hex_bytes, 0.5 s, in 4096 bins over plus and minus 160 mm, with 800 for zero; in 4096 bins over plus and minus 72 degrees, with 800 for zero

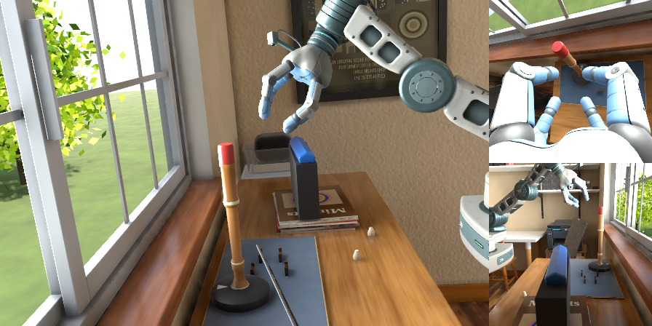R 56 147 953, -60 77 -22, 59 62 52, 61, tips 0 -40 157, 40 0 158, 0 40 157, -40 0 158. Base. Camera 536, -2 24 97, 100 9 0

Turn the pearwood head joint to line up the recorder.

done
